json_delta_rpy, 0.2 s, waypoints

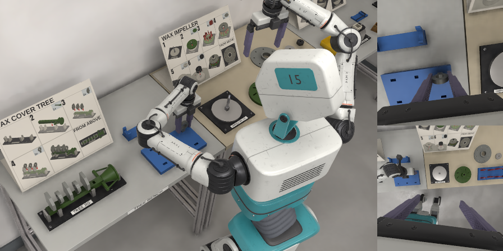R 435 -147 467, 0 0 -100, 0 -100 0, 128. L 509 119 48, 1 0 -100, 22 -98 0, 47. Base. Camera -619 803 1631, 54 -34 -77, -46 -89 7

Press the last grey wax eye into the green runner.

{"right": {"position": {"x": 0.0, "y": 0.4, "z": -0.3}}, "left": {"position": {"x": 0.0, "y": 0.0, "z": 24.0}, "rotation": {"roll": -0.5, "pitch": 0.2, "yaw": 0.0}, "grip": 0.29}, "base": {"forward": -0.3, "left": 0.0, "turn_left": 0.0}}
